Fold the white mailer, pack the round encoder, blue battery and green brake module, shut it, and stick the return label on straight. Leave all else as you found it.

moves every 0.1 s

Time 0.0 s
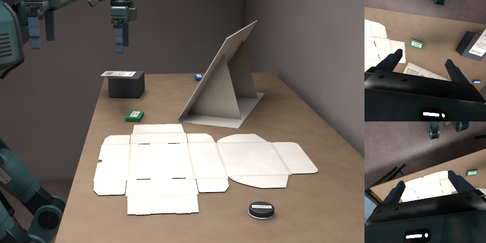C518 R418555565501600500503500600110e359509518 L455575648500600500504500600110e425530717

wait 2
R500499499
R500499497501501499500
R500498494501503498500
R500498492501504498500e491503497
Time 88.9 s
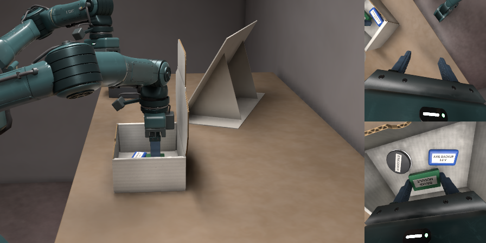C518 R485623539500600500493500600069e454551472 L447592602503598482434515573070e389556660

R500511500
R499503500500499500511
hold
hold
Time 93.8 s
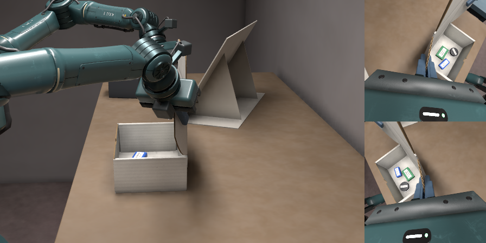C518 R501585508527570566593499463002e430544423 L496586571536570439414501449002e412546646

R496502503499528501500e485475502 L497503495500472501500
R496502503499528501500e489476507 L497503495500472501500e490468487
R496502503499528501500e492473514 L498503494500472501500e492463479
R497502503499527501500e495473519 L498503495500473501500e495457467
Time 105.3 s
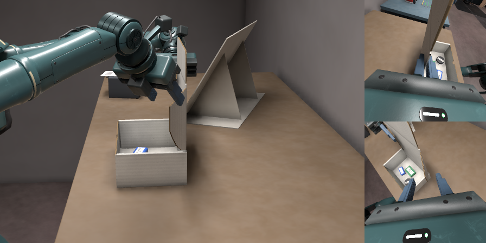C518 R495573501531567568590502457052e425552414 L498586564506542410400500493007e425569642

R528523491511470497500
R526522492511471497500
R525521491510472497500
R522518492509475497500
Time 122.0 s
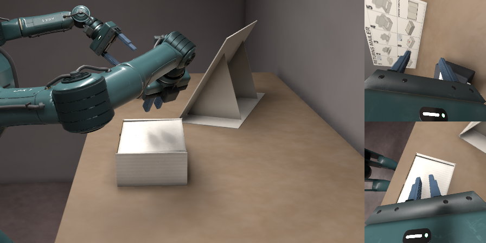C518 R482591556469573561583490554020e461560453 L452590689575562474442579520072e345567676

B507524571
B506522565
B505519555
B504515545
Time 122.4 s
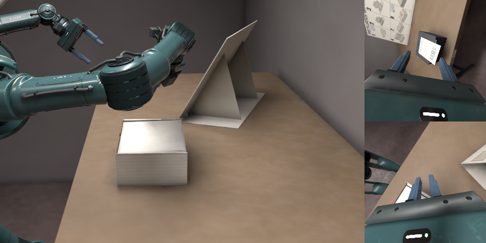C518 R476590587459573554572490569020e475560484 L422590713578561489439579508072e318567680

B504511532
B502505517
hold
hold
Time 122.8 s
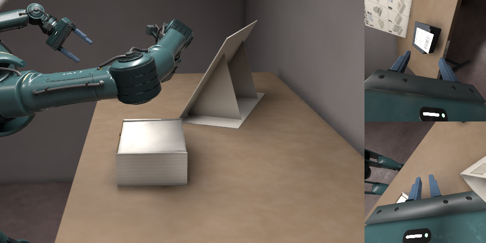C518 R474591594456573552568490572020e479560494 L414590717579561492439579506072e309567680

hold
hold
hold
hold
L501507500500500500463
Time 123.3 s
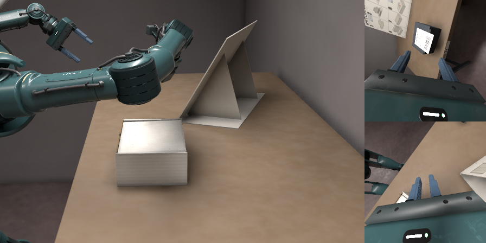C518 R474590594456573552569490572020e479560494 L414590717578562492439579506072e309567680

L502514500
L502511501
hold
hold
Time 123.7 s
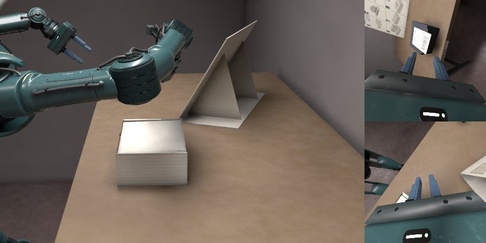C518 R474591594456573552569490572020e479560494 L415594717578562492439579506039e309567680

hold
hold
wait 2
L506508497500501497500
L513517495500501494500
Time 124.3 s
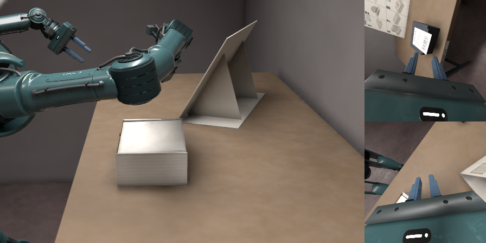C518 R474590594456573552569490572020e479560494 L416595717580560492440580506035e310568680

L516521495499500492500
L516520495499500492500
L517518496499500492500
L518516497500500493495
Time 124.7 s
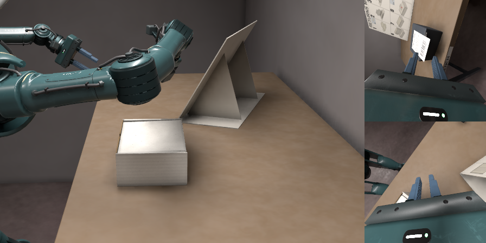C518 R474590594456573552569490572020e479560494 L423603715586550491450586505035e312570681

L518511498500500496500
L517506498500500498489
L515501498
L513498498
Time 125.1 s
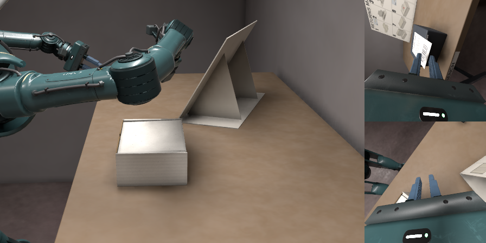C518 R474591594456573552569490572020e479560494 L431607714588547490454588505020e317569683

L508497500
L505498500500500500479
hold
hold
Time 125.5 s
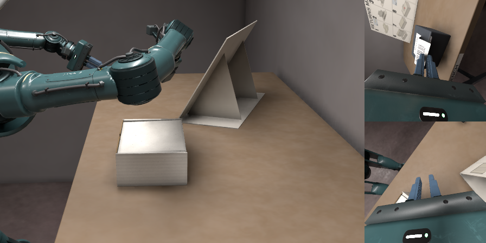C518 R474591594456573552569490572020e479560494 L433606713588547490453588505003e319569683

hold
hold
hold
hold
